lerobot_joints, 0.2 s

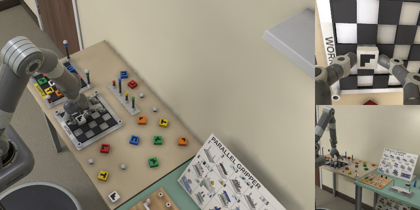R joints 17 26 28 134 -38 23 38, 456 65 54, 8 3 -100, 99 -10 8, 35, tips 0 -31 176, 30 116 164, 0 28 178, -30 116 164. Torso joints 755. Base. Camera 18 -880 1476, 43 43 -79, 75 -66 5
{"j1.pos": 17.1, "j2.pos": 26.4, "j3.pos": 27.6, "j4.pos": 134.2, "j5.pos": -38.5, "j6.pos": 23.0, "j7.pos": 37.9, "grip.pos": 23, "thumb_x.pos": 0.0, "thumb_y.pos": -30.6, "thumb_z.pos": 175.6, "index_x.pos": 30.3, "index_y.pos": 115.5, "index_z.pos": 164.4, "middle_x.pos": 0.0, "middle_y.pos": 28.1, "middle_z.pos": 178.1, "ring_x.pos": -30.3, "ring_y.pos": 115.5, "ring_z.pos": 164.4, "t1.pos": 755.1, "forward.pos": 0.0, "left.pos": 0.0, "turn_left.pos": 0.0}

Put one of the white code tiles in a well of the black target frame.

{"j1.pos": 17.9, "j2.pos": 26.9, "j3.pos": 26.6, "j4.pos": 136.1, "j5.pos": -38.2, "j6.pos": 16.5, "j7.pos": 39.6, "grip.pos": 13, "thumb_x.pos": 0.0, "thumb_y.pos": -28.3, "thumb_z.pos": 175.0, "index_x.pos": 30.3, "index_y.pos": 115.5, "index_z.pos": 164.5, "middle_x.pos": 0.0, "middle_y.pos": 24.2, "middle_z.pos": 177.3, "ring_x.pos": -30.3, "ring_y.pos": 115.4, "ring_z.pos": 164.5, "t1.pos": 755.1, "forward.pos": 0.0, "left.pos": 0.0, "turn_left.pos": 0.0}
